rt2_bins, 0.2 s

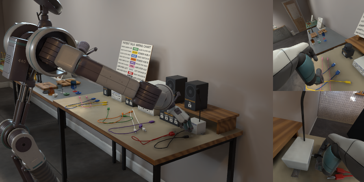R 773 -377 819, 36 -4 -93, -16 -99 -2, 0, tips 23 42 133, 27 70 137, 9 55 79. L 572 511 1036, 25 0 -97, 0 -100 0, 20, tips 24 -30 134, 25 -87 135, 8 -54 93. Base. Camera -589 -1732 1571, 57 78 -26, 81 -59 0

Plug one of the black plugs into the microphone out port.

0 132 129 129 128 128 128 255 128 128 128 128 128 128 128 128 128 128 128 128 128 128 128 212 128 128 128 128 128 128 128 128 128 128 128 128
